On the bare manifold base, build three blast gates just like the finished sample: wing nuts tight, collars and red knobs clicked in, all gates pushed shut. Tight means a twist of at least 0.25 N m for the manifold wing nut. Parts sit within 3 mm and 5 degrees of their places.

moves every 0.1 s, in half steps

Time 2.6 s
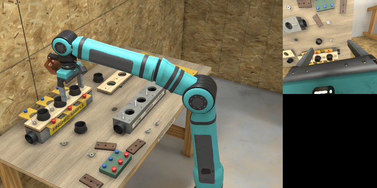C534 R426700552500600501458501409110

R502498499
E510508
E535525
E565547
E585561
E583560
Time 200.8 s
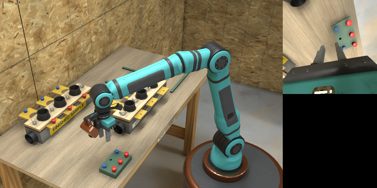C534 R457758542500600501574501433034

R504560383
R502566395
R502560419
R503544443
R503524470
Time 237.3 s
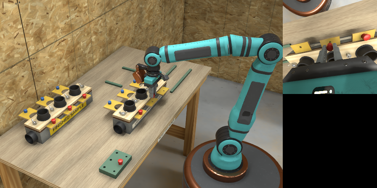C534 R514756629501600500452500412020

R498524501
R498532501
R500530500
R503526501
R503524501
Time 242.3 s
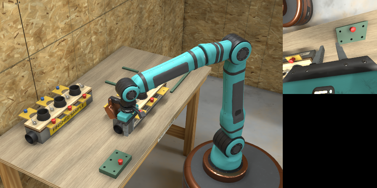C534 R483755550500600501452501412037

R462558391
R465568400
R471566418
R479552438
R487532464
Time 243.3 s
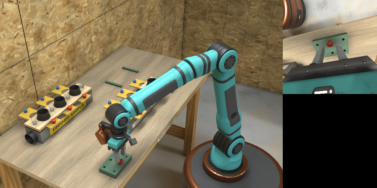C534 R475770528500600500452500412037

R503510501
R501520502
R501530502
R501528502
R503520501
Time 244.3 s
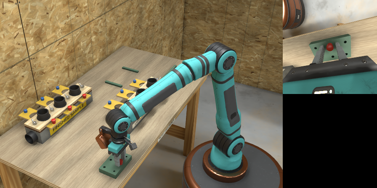C534 R475777528500600500452500412037

hold
hold
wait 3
R503488501
R504474503
R509450516
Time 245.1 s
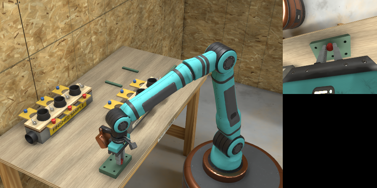C534 R475775528500600500452500412020

R515428531
R525410553
R533402571
R542406591
R547418605
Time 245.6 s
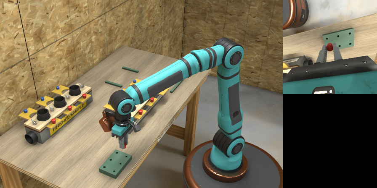C534 R480758539500600500452500412020

R552440613
R554458621
R556478625
R557488626
R558496628
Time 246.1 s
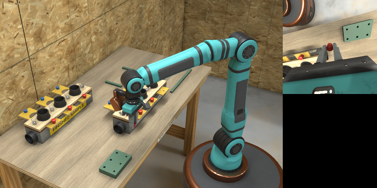C534 R490750564500600499452499413020

R558498628
R558498630
R558498630
R557498631
R556498629
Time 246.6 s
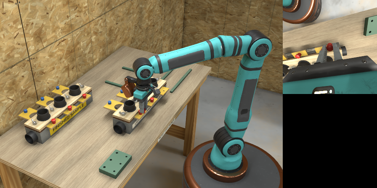C534 R502750591500600499452499412020

R556498629
R558498628
R558498628
R558498628
R556498629
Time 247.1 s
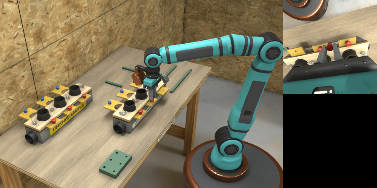C534 R514750618500600499452499412020

R557498631
R557498631
R556500629
R553512619503500501500
R547524604
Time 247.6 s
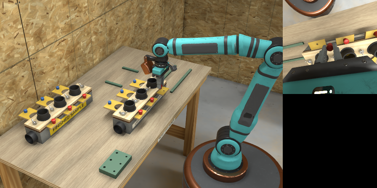C534 R525750645500600499452499413020

R535532579
R524530555
R512520530
hold
R502502503
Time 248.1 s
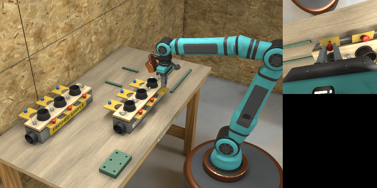C534 R530756656500600500452500412020

hold
hold
R502498499
R502504499
R502518499
R502528499
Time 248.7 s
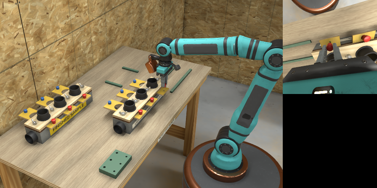C534 R530757656500600500452500412020

R502532499
R502528499
R502524499
R502522499
R502522499
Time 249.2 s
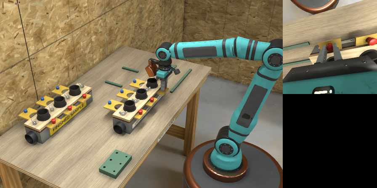C534 R530763656500600500452500412020

R502522499
hold
R502514499
R503502501
R503494501
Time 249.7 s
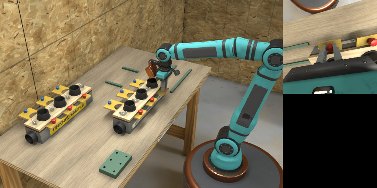C534 R530764656500600500452500412020

R503488501
R502484499
hold
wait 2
R500494500
R497500502
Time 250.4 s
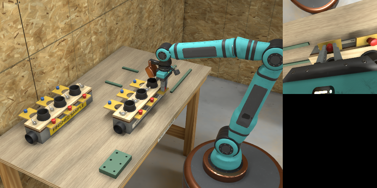C534 R530763656500600500452500412020

R491502505
R488502507
R490502506
R495500503
hold
